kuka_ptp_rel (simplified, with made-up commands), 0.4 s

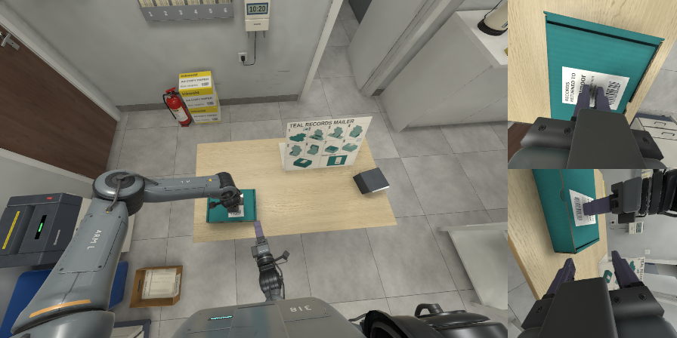R joints -24 16 -68 96 62 -2 -82, 237 -26 941, 90 11 -42, 42 5 91, 70. L joints 66 16 -118 89 -54 -23 68, 360 73 889, 3 0 -100, -100 5 -3, 14. Torso joints 638. Base. Camera 215 -5 1745, 36 -3 -93, -9 -100 0

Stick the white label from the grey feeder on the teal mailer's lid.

R: PTP_REL {A1 -0.88, A2 2.09, A3 0.03, A4 2.20, A5 0.23, A6 0.02, A7 0.04}
L: PTP_REL {A1 0.40, A2 0.61, A3 0.52, A4 2.05, A5 -1.13, A6 -0.70, A7 1.22}
